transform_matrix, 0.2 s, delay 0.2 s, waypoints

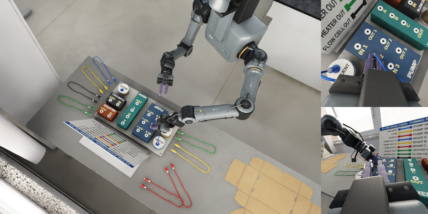R 566 80 923, 69 72 1, 72 -69 0, 20. L 703 196 832, 43 -42 -80, -69 -72 0, 11. Base. Camera 1021 625 2249, -27 -33 -91, -83 56 4
right matrix: -0.004 0.722 0.692 0.566 -0.004 -0.692 0.722 0.080 1.000 0.000 0.005 0.923; gripper: 0.020
left matrix: 0.576 -0.694 0.431 0.703 -0.552 -0.720 -0.421 0.196 0.603 0.005 -0.798 0.832; gripper: 0.011
base: 0.000 0.000 0.000

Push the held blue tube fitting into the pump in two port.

right matrix: -0.003 0.722 0.692 0.566 -0.004 -0.692 0.722 0.081 1.000 0.000 0.005 0.923
left matrix: 0.581 -0.693 0.426 0.703 -0.556 -0.721 -0.414 0.196 0.595 0.004 -0.804 0.832; gripper: 0.027
